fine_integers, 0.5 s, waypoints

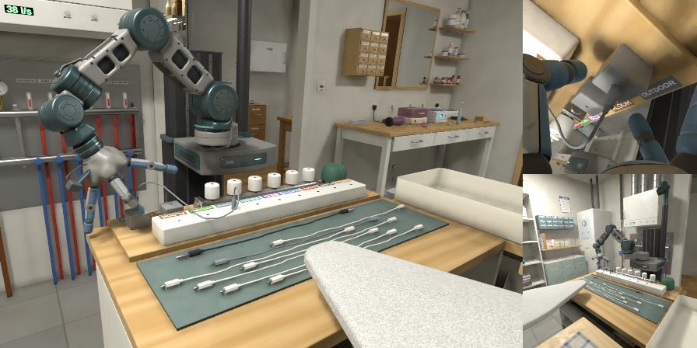R 306 -351 858, 6 53 -85, -99 10 0, 70, tips 0 -45 158, 122 0 140, 0 44 158, -123 0 139. Base. Camera 1155 -541 1180, -80 53 -28, 54 84 4
30631,-35054,85778,-17955,19896,5121,7012,0,-4472,15777,12235,0,13960,0,4440,15761,-12275,0,13912,0,0,0

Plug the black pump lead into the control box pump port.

30829,-35008,89411,-18061,19824,5128,7077,0,-4485,15775,12385,0,13769,0,4549,15736,-12332,0,13814,69,0,-5
